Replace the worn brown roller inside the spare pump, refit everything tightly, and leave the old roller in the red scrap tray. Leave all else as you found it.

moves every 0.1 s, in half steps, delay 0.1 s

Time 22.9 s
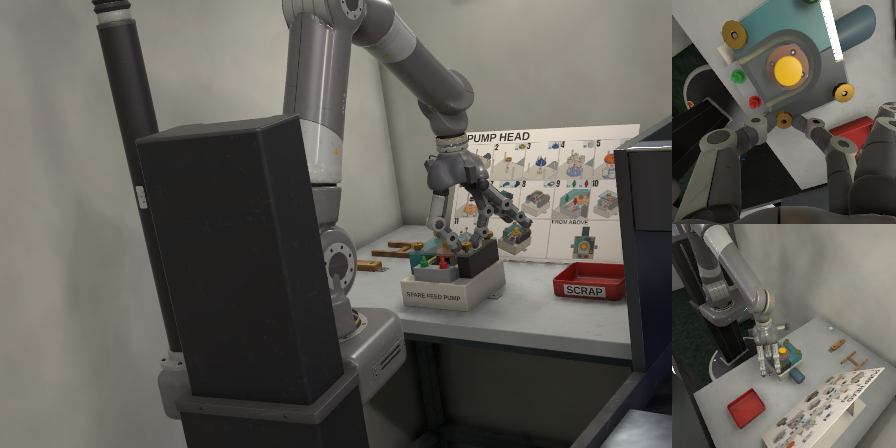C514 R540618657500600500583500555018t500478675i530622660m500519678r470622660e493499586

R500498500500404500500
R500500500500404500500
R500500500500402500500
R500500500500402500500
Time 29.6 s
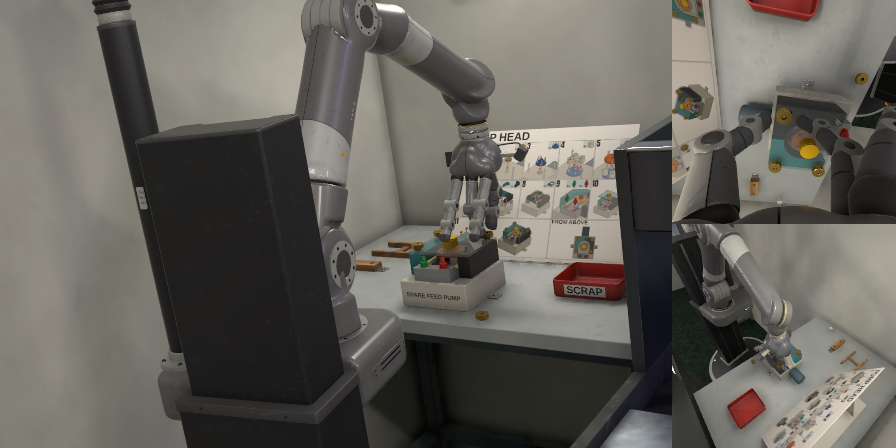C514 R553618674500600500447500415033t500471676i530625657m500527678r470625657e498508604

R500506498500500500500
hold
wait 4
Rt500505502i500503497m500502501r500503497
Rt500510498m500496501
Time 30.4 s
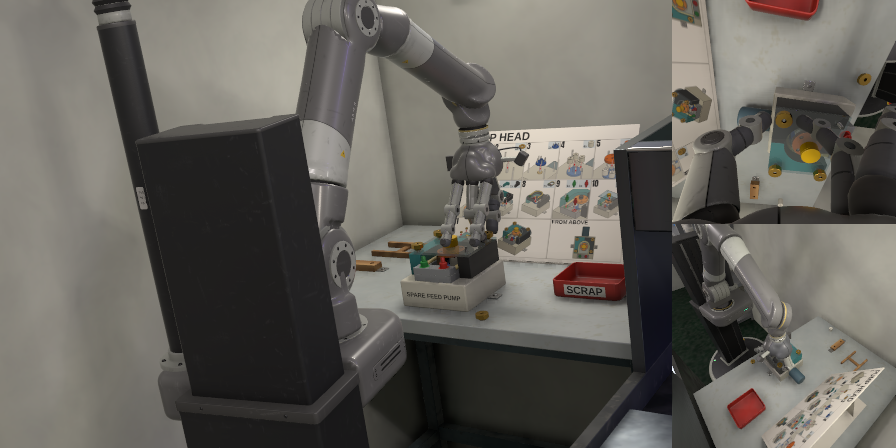C514 R553619674500600500447500415033t500471676i530625657m500527678r470625657e498508604

Rt500511498m500492498
Rt500512496i500503497r500503497
Rt500512497
Rm500496498
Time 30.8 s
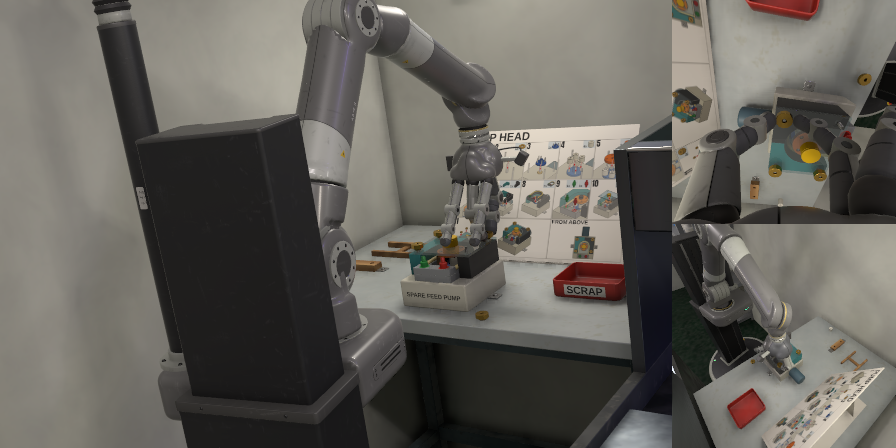C514 R554619674500600500447500415020t500479675i530627655m500523677r470627655e498508604

hold
Rm500495498
Rm500494498
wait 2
R499500498500456502500
R499500498500412502500
R497500497500398500500
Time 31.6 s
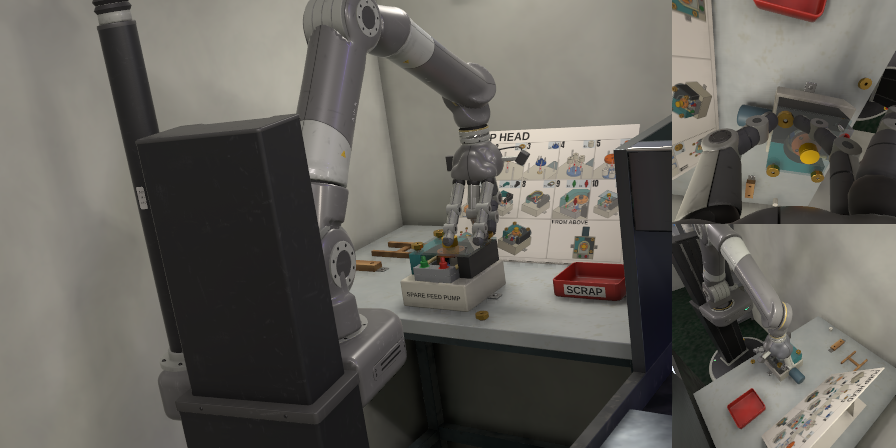C514 R554619674500600500468500405019t500480675i530627654m500523677r470627654e500508603

R497500497500396500500
R497500497500398500500
R499500496500398500500
R499500496500396500500e522500485
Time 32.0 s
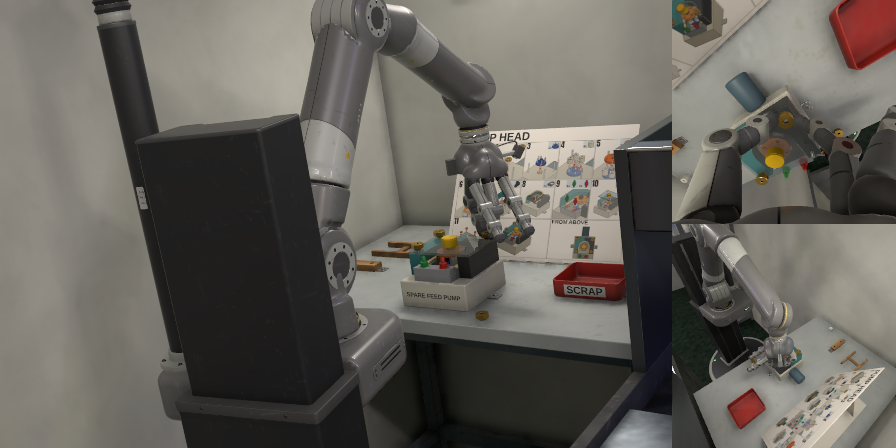C514 R553619674500600500545500411018t500481675i530627654m500522677r470627654e503508600

R501500496500396502500
R501500496500398502500
R501502496500398500500
R503500497500404500500
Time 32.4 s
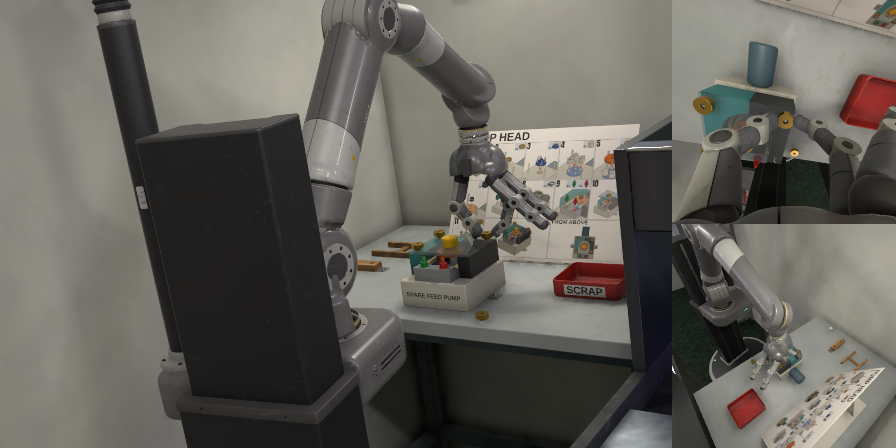C514 R553619674500600500595500470018t500481675i530627654m500523677r470627654e507508598

R503500497500442500500
R504502499500482500500
hold
R505500497
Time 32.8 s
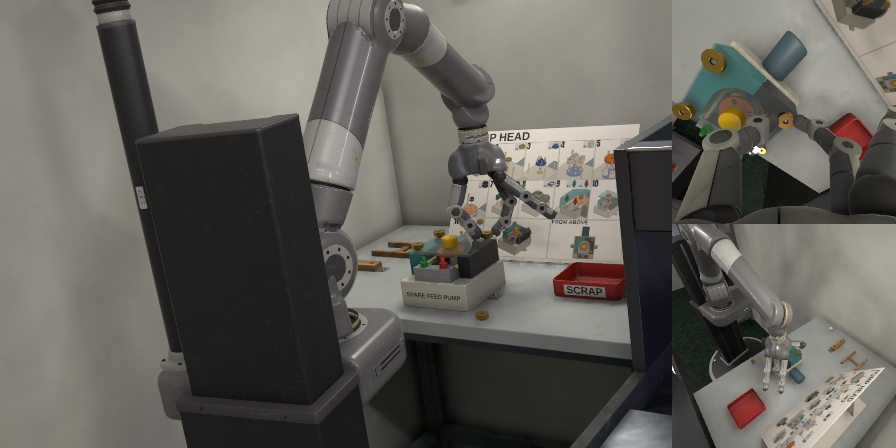C514 R553619674500600500600500505018t500481675i530627654m500523677r470627654e508508597

R507500498t500506498m500496499
R515500499t500502499i500501500m500499499r500501500
R523498497t500499500m500501500
R527498484t500499499m500503500
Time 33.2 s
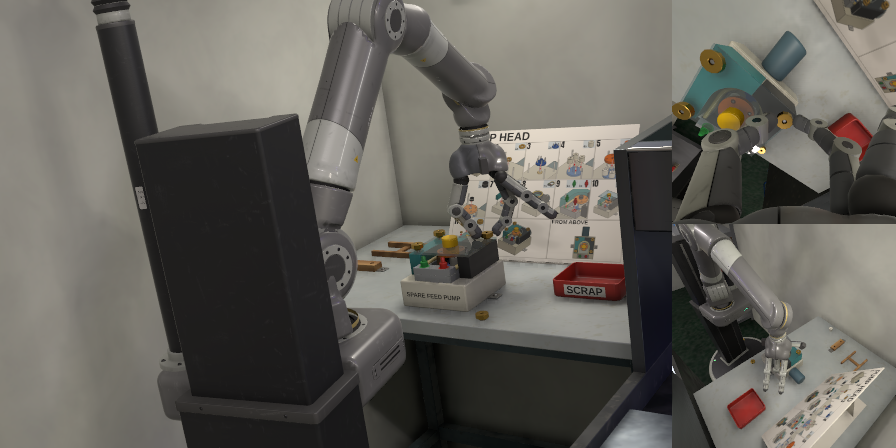C514 R554619674499600500600501505022t500476676i530628654m500522676r470628654e509508597

R525500471500500498500t500500499m500505501
R534502469m500503500
R542502479m500499500
R543502500t500507498m500498500
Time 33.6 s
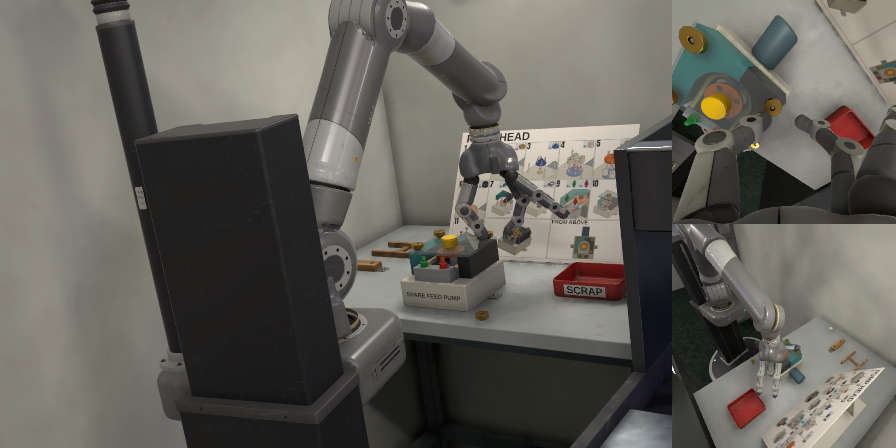C514 R560618668500600500600500505030t500471677i530628654m500525676r470628654e510508595

R537500519t500507498
R525500533t500506498
R512502538t500498499i500499501m500501500r500499501
R497500536t500495501i500498502m500502501r500498502
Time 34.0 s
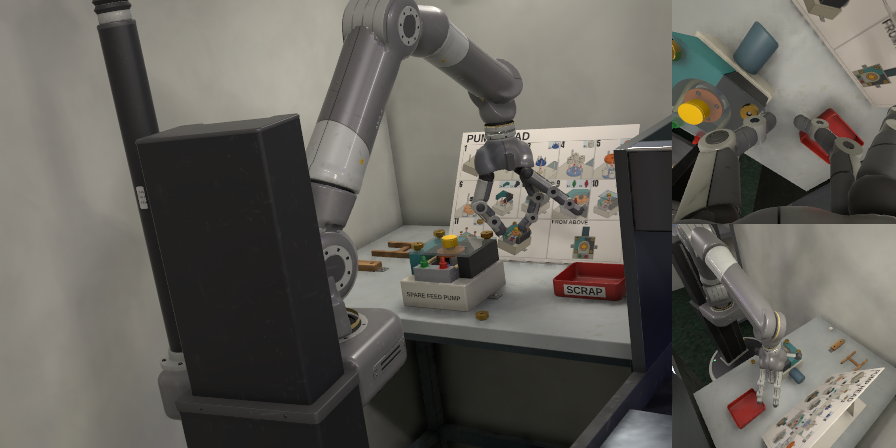C514 R566619675500600500600500505022t500478675i530628654m500524677r470628654e514512600

R482498533t500493501m500503501
R470498524i500498502r500498502e495500505
R461500509t500496501
R465500490t500496501
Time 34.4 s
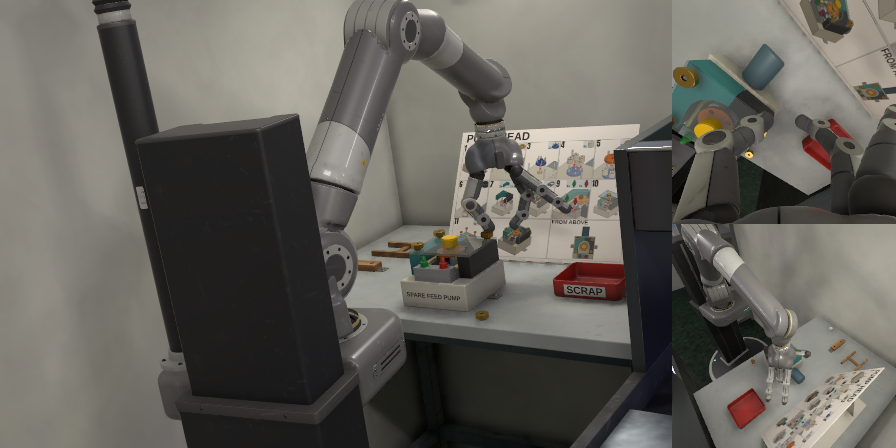C514 R560619680500600500600500505029t500474675i530626656m500526677r470626656e513512601

R471500475
R484500465t500495501
R497502460
R511502462
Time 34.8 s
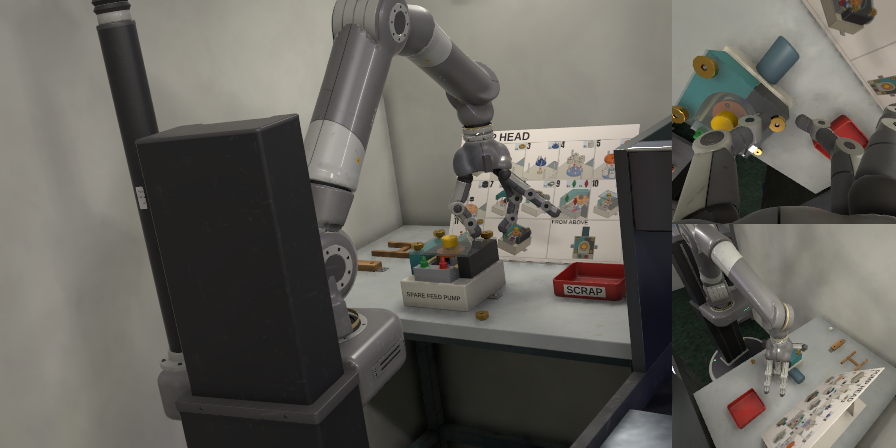C514 R556619674500600500600500505035t500468676i530625657m500526677r470625657e509508597

R521500466
R532500477t500503500
R539500491t500504499
R538500511t500505499
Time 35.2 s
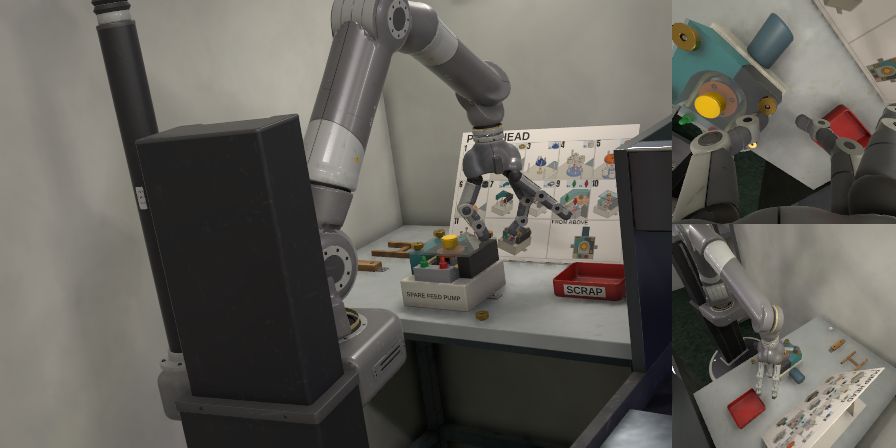C514 R561619669500600500600500505037t500466677i530625657m500526677r470625657e511508595

R533500526t500506499
R517502539t500506499
R501500549t500505499
R482500541
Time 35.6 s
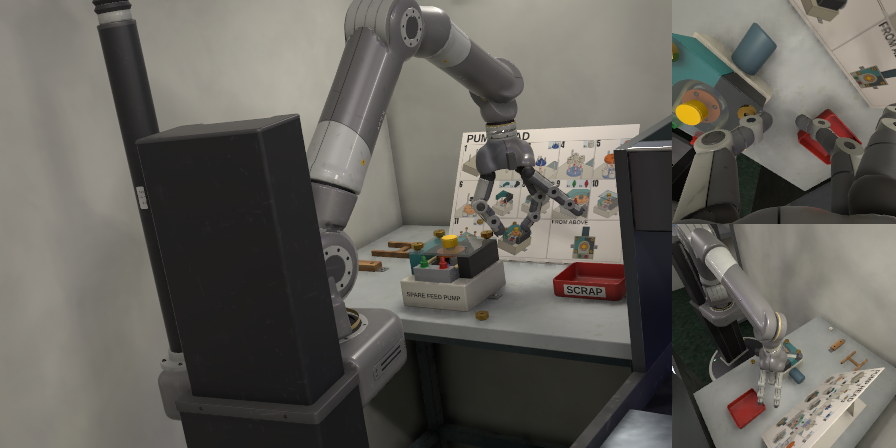C514 R566619676500600500600500505029t500474675i530625657m500526677r470625657e515513600

R471500528
R464500512t500499500
R462500497t500497501
R467500482t500495501
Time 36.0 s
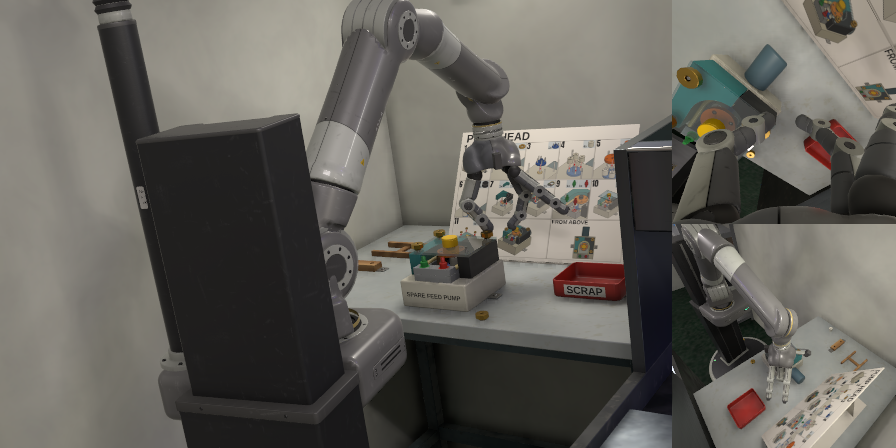C514 R559618679500600500600500505027t500476674i530625657m500526677r470625657e512512601

R477500468t500494502
R493502459t500494502
R508502459t500496501
R519502463t500499500
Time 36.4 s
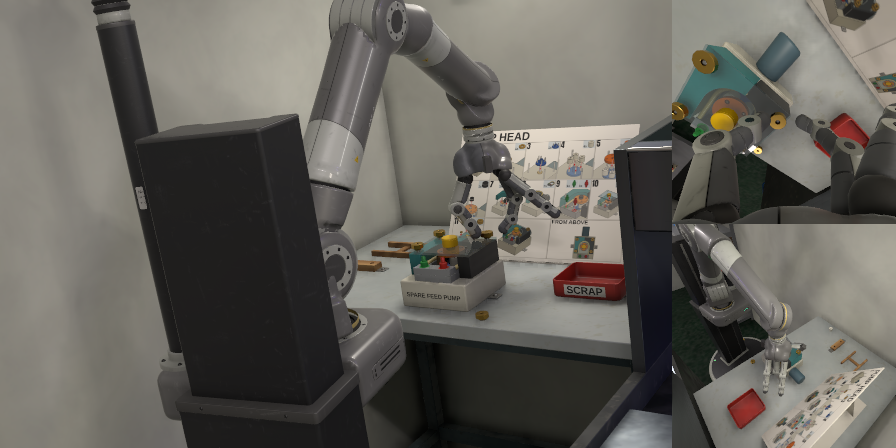C514 R556619672500600500600500505035t500467677i530625657m500526677r470625657e508508597

R527500472t500502499
R538500487
R542500504t500505499
R534500522e527520515
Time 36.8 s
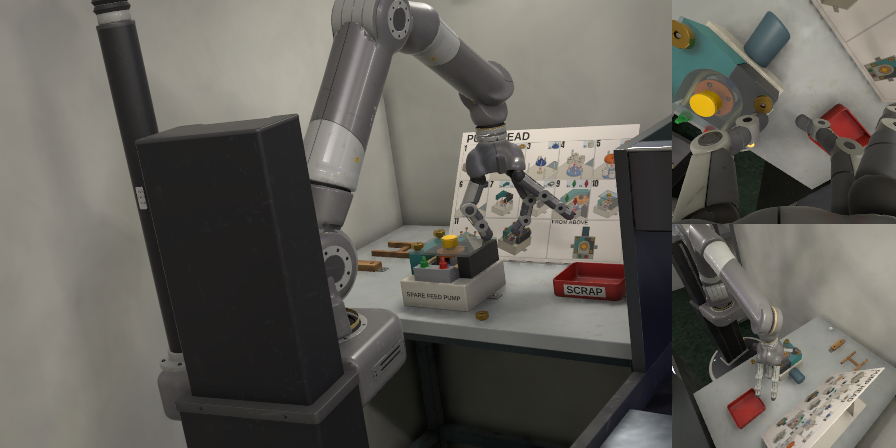C514 R563619669500600500600500505036t500467676i530625657m500526677r470625657e511509596

R523500534t500505499
R505500547t500504499
R487502544
R474500533
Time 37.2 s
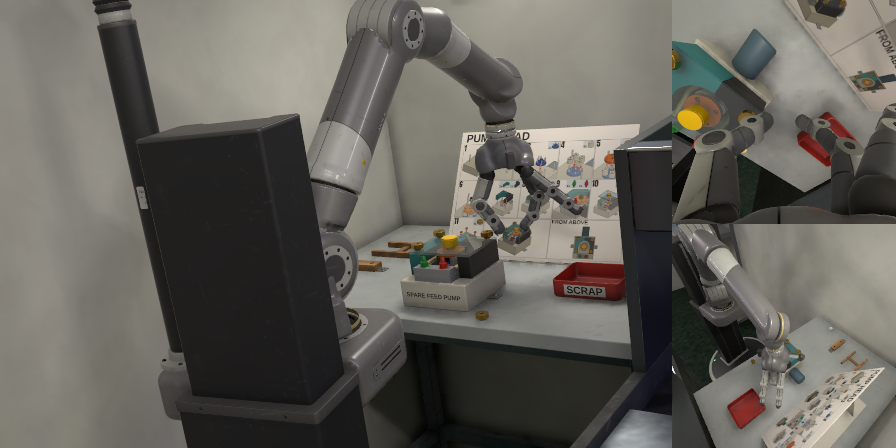C514 R565619677500600500600500505029t500474675i530625657m500526677r470625657e515513601

R465500518t500498501
R461500501t500497501
R464500485t500496501
R476500472t500495501
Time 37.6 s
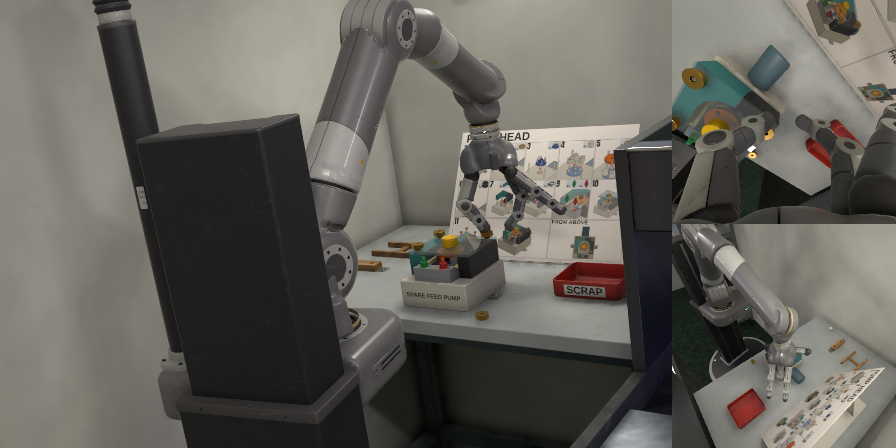C514 R558618679500600500600500505029t500474675i530625657m500526677r470625657e511511600

R488500464t500495501
R498500473t500497501
hold
hold
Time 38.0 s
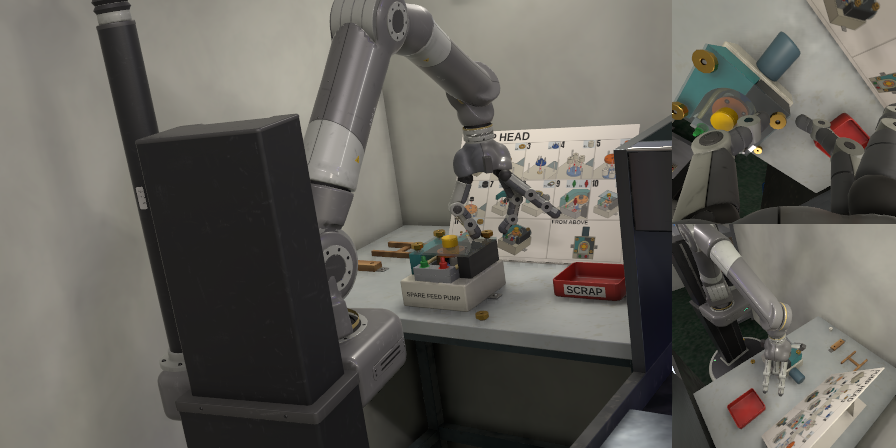C514 R556619674500600500600500505035t500468676i530625657m500526677r470625657e509509597

Rt500502500
R503500495
R506500483t500503500
R513500472t500504499
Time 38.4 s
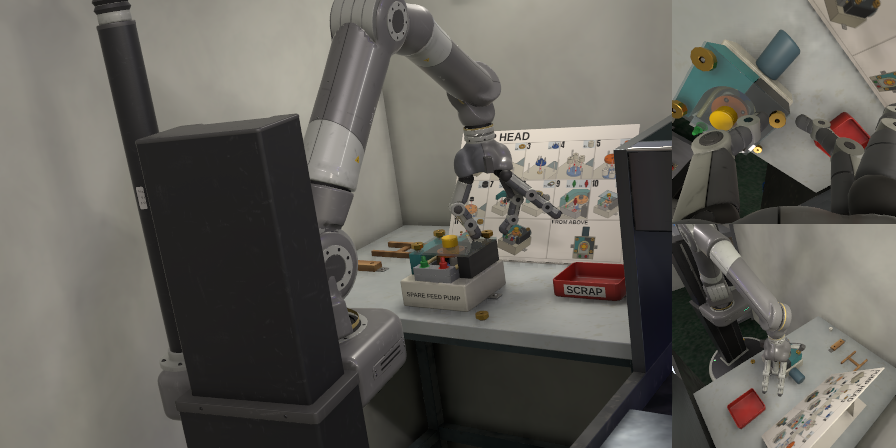C514 R556619673500600500600500505036t500467677i530625657m500526677r470625657e509508596

R525500473t500505499
R535502482t500506499
R539500499t500507498
R537500517t500507498
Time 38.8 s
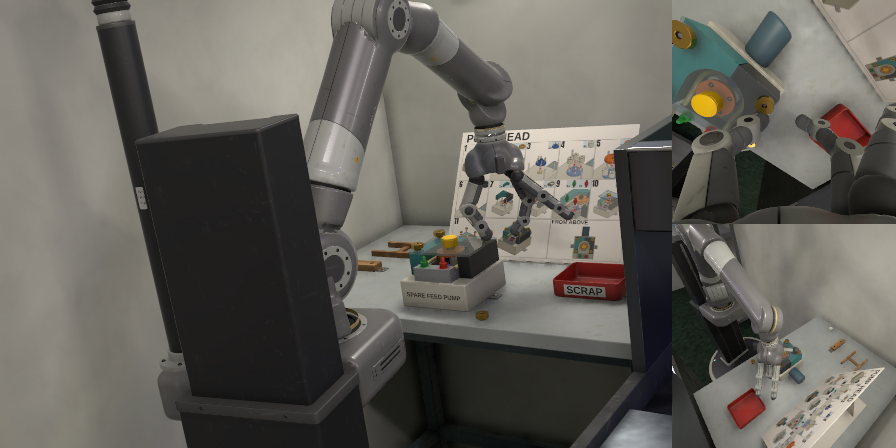C514 R562619669500600500600500505034t500469677i530625657m500526677r470625657e511509595

R527500533t500506498
R511500542
R493500539
R481500535t500498501
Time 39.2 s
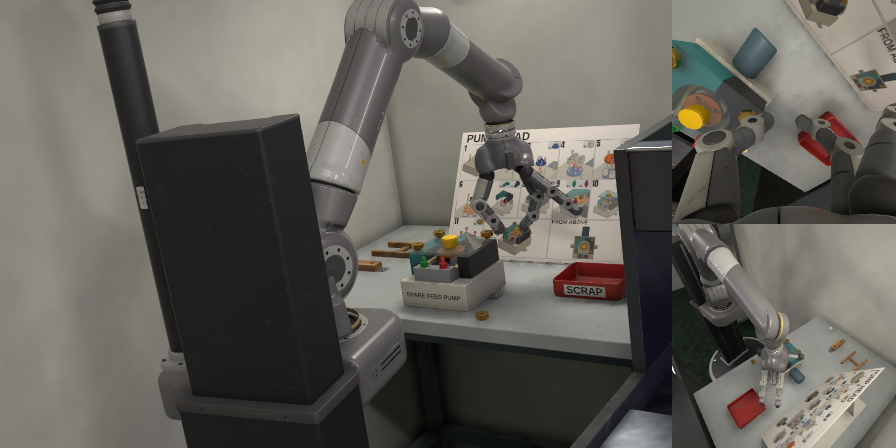C514 R565619676500600500600500505027t500476674i530625657m500526677r470625657e514513601

R470500524t500496501
R463500510t500496501
R464500489t500495501
R471500475t500495501
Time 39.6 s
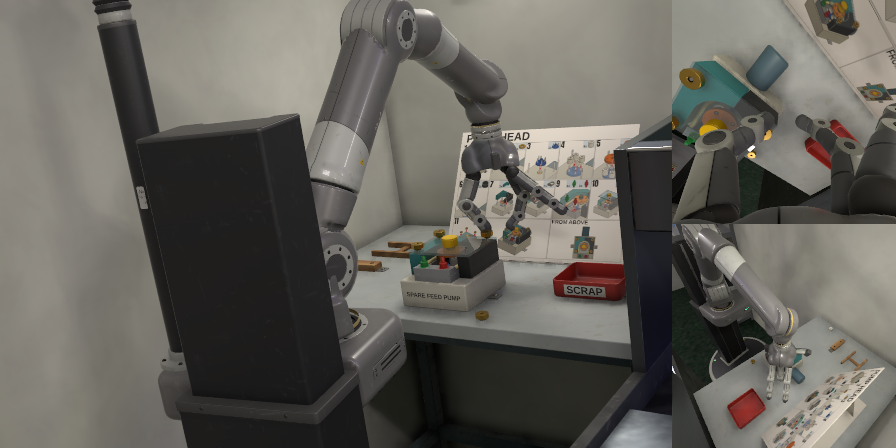C514 R558618679500600500600500505029t500474675i530625657m500526677r470625657e511511601

R484500465
R497500460t500497501
R511500462
R521500464e507494479
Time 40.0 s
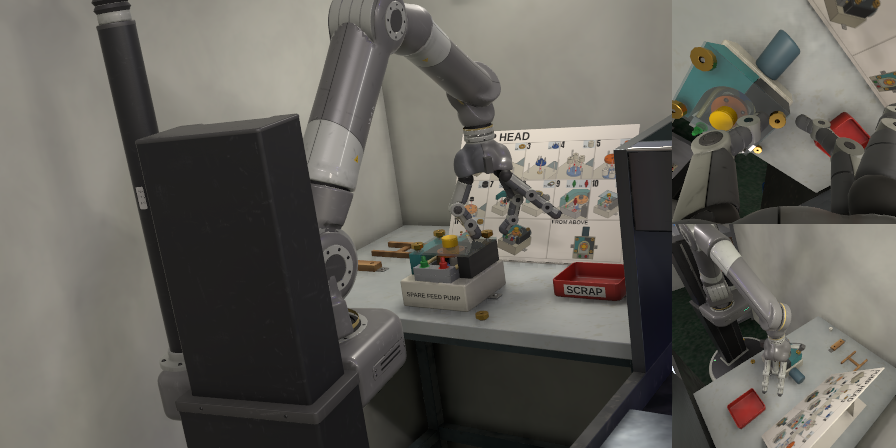C514 R556619672500600500600500505036t500467677i530625657m500526677r470625657e508508596

R532500477t500503500
R539500493
R538500511t500505499
R533500526t500506499
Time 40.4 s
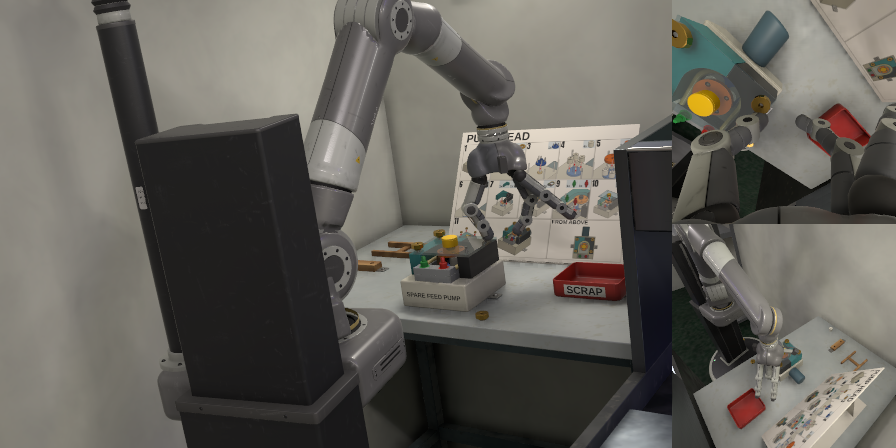C514 R564619669500600500600500505036t500467677i530625657m500526677r470625657e512509596

R519500542t500507498
R499502547
R482502541
R470500530
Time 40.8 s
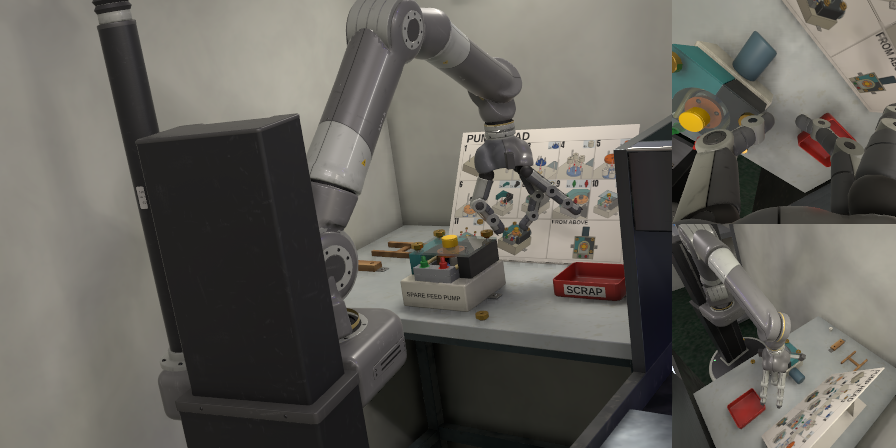C514 R565619678500600500600500505028t500475675i530625657m500526677r470625657e514513601

R464500514t500497501
R460500497t500496501
R466500479t500493502
R477500468t500493502
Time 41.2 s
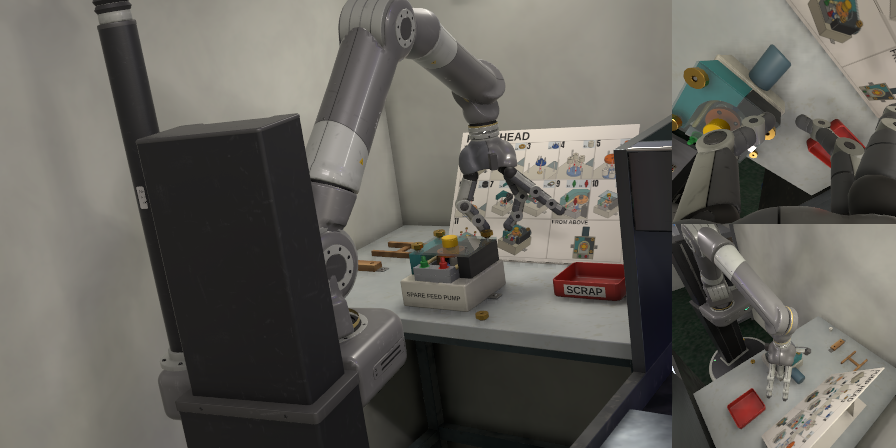C514 R557618679500600501600500505029t500474675i530625657m500526677r470625657e510511600

R493502459t500494502
R507500461t500497501
R519500465
R528500470t500502500
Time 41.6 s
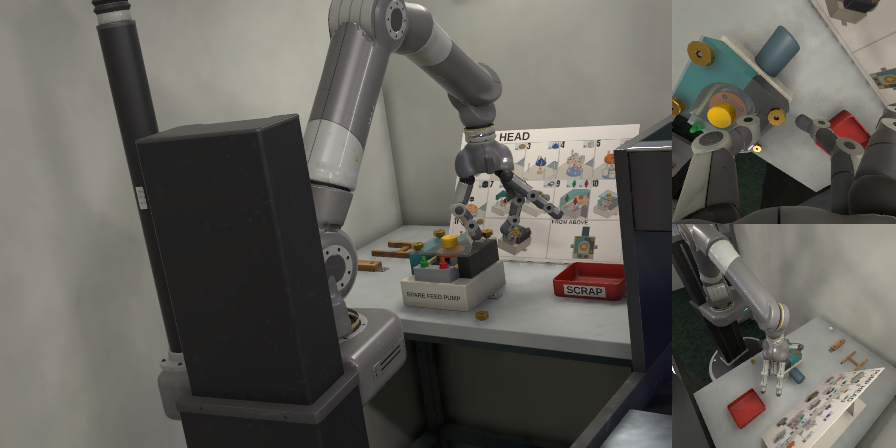C514 R557619671500600500600500505037t500466677i530625657m500526677r470625657e509508596

R538500487t500504499
R540500505t500505499
R534500522t500505498
R522500536t500506498
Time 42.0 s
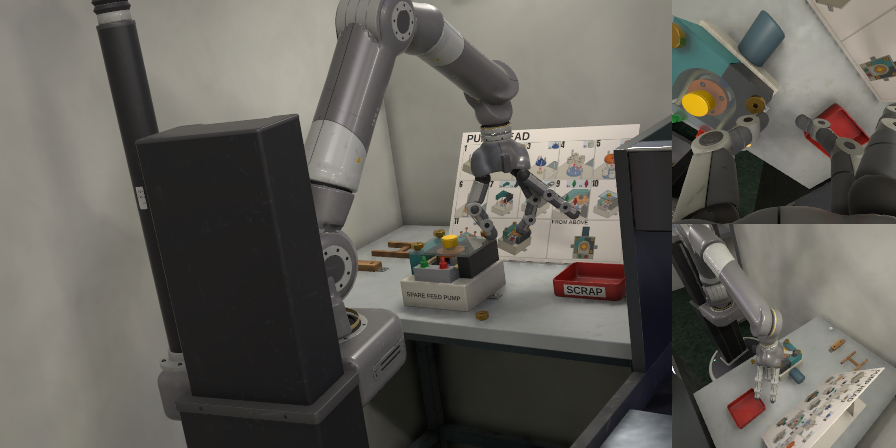C514 R565618670500600500600500505034t500469676i530625657m500526677r470625657e512510597

R504502544
R487502544
R474500533
R464500520t500497501
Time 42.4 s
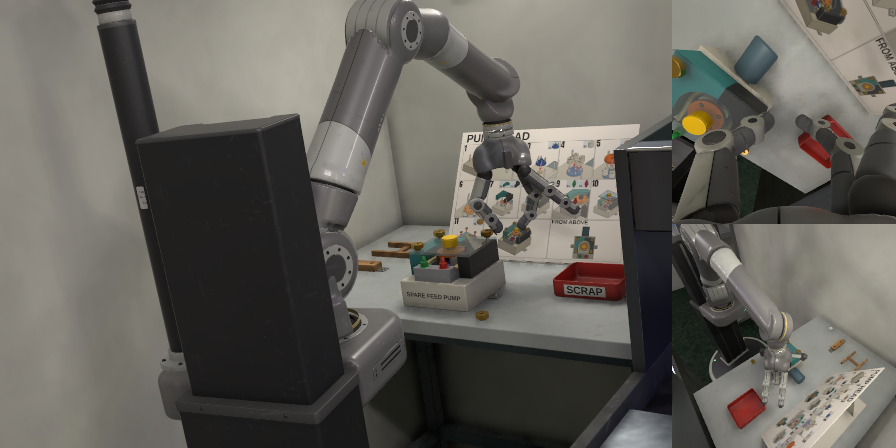C514 R564618679500600500600500505028t500475674i530625657m500526677r470625657e514513602

R461500501t500496502
R462500485t500495502e486482482
R474500473t500494502
R488502466t500496501
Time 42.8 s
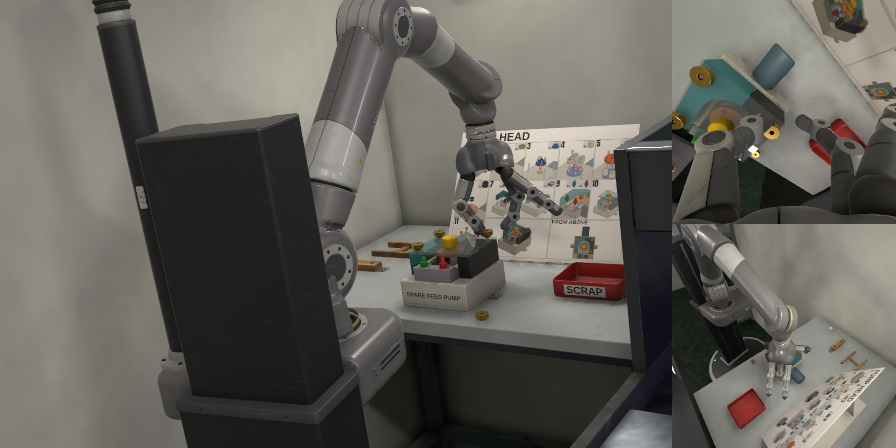C514 R556618677500600500600500505033t500470676i530625657m500526677r470625657e510510599

R490500475
R484500490
R486498499t500501500
Rt500502500m500501501
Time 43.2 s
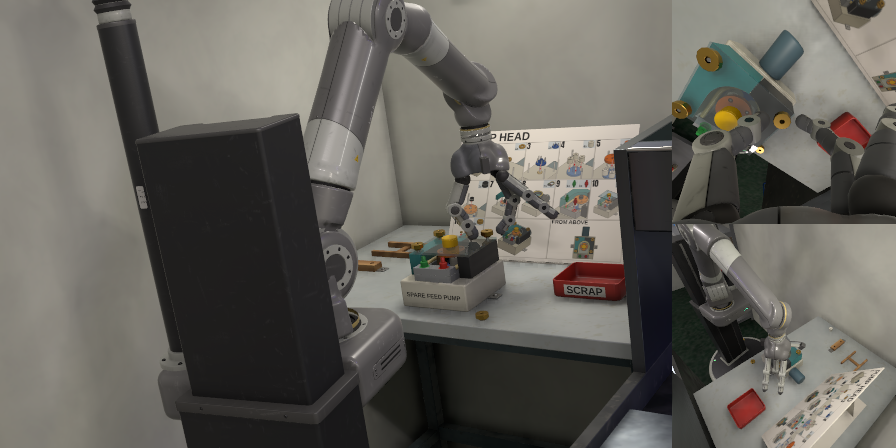C514 R553618674500600500600500505034t500469677i530625657m500526677r470625657e508508597

Rt500502499
hold
Rt500506499m500496500
Rm500494500
Rt500505500
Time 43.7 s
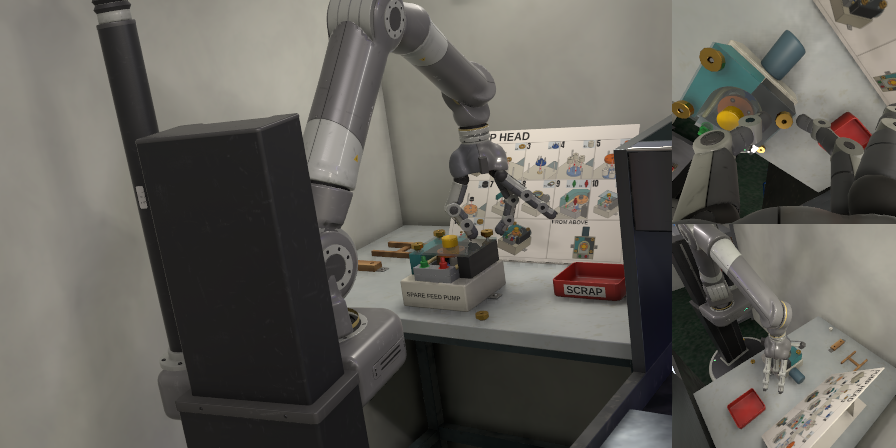C514 R553618674500600500600500505030t500472676i530625657m500526678r470625657e508508597

Rt500504500m500495500
Rt500504500m500494500
Rt500504500
Rt500501500m500496499
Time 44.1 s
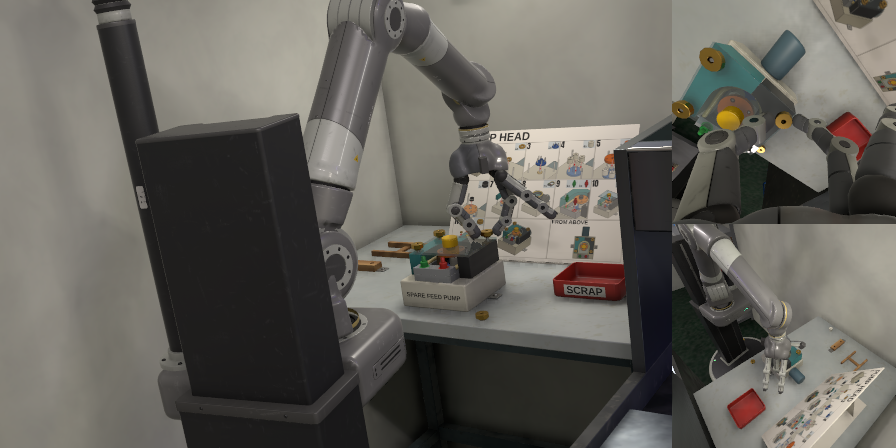C514 R553618674500600500600500505021t500476676i530625657m500521679r470625657e508508597

Rt500505498i500497503m500490496r500497503
Rt500510496i500493506m500484493r500493506
Rt500511496i500491508m500483493r500491508
Rt500512496i500492507m500482493r500492507
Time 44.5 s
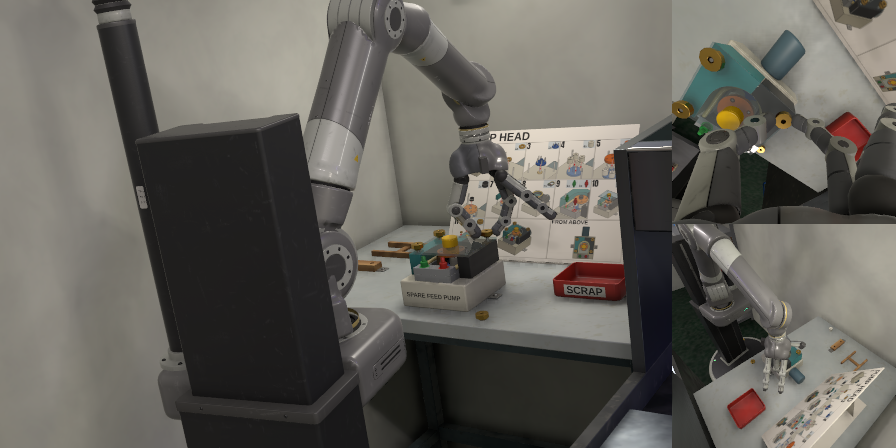C514 R554618674500600500600500505018t500477675i530621660m500519678r470621660e508508597

Ri500492506r500492506
Ri500492506r500492506
R500500500i500494504r500494504
hold
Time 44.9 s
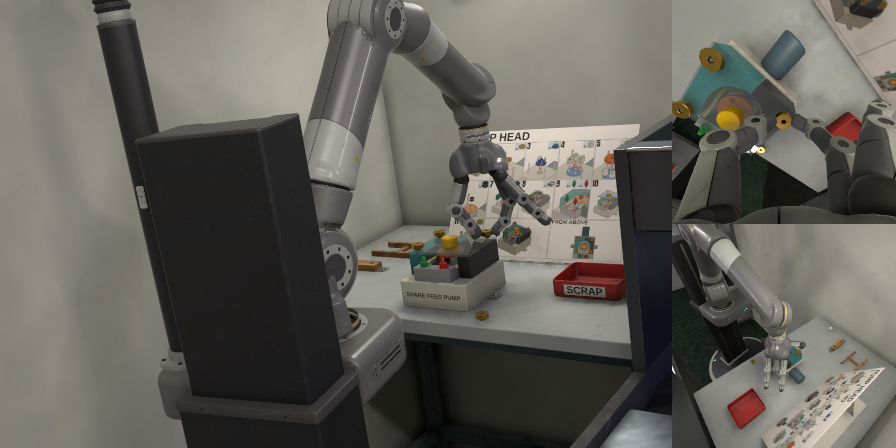C514 R553618674500600500600500505018t500478675i530610669m500519678r470610669e508508597

Ri500503498r500503498
Ri500503498r500503498
Ri500503498r500503498
Ri500503498r500503498
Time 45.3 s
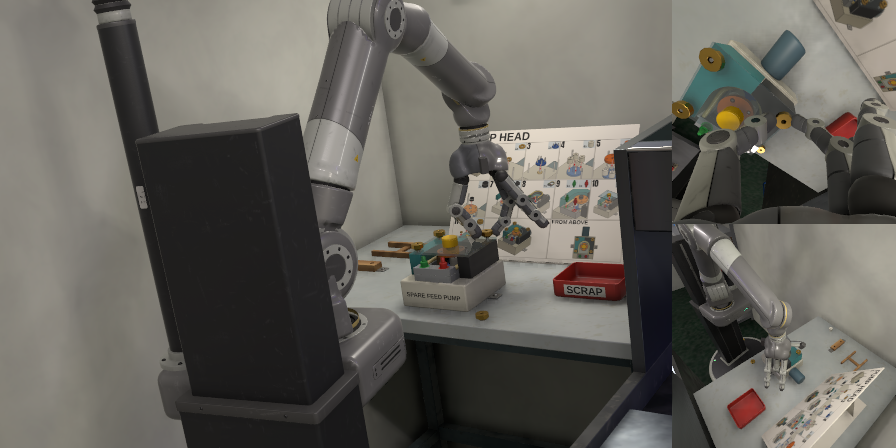C514 R553618674500600500600500505018t500478675i530609670m500519678r470609670e508508597

hold
hold
Ri500503498r500503498
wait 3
R500500500500456500500
R500500500500412500500
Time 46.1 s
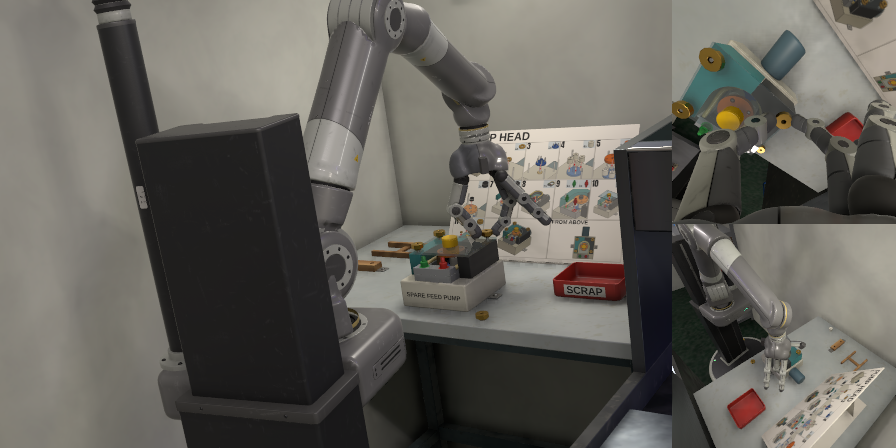C514 R553618674500600500599500510018t500478675i530613667m500519678r470613667e509508596

R500500500500400500500
R500500500500400500500
R500500500500400500500
R500500500500400502500e524506485
